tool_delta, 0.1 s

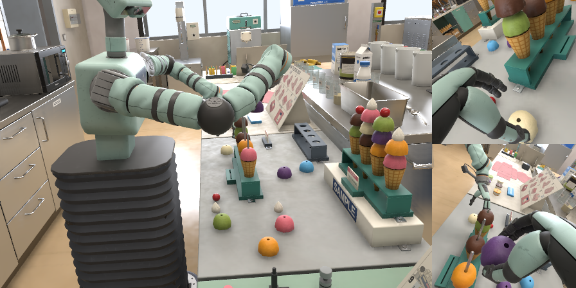R 109 315 1169, -36 93 8, 24 1 97, 44, tips 13 11 104, 18 66 105, 3 69 105. L 11 514 1466, -18 92 -33, -88 0 48, 64, tips 13 -1 105, 18 -78 106, 3 -77 105. Base. Camera 1398, -2 35 94, 100 6 0

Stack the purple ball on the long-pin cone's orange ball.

R500500499500500500485t501513498i499493499m500494499 L492500519500499500501t500500500i500500500m500500500 B500500500
